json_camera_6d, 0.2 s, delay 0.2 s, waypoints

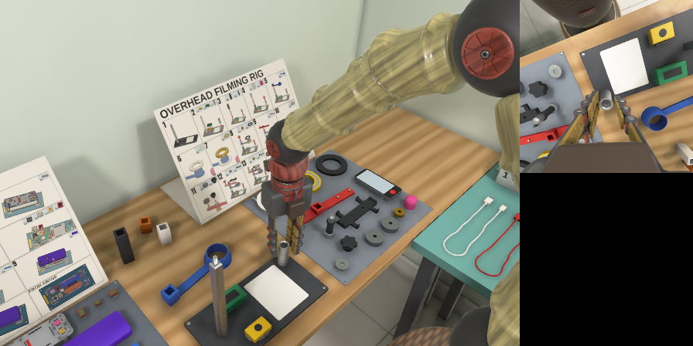R 52 157 952, 0 77 64, -91 26 -33, 32. Base. Camera 795, 0 -77 -64
{"arm": {"position": [0.052, 0.157, 0.952], "rotation": [0.420, 0.580, -0.698, -0.907, 0.265, -0.327], "gripper": 0.032}, "base": [0.000, 0.000, 0.000]}

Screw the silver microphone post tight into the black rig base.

{"arm": {"position": [0.052, 0.158, 0.952], "rotation": [0.404, 0.585, -0.704, -0.915, 0.257, -0.312], "gripper": 0.017}, "base": [-0.001, 0.000, 0.000]}
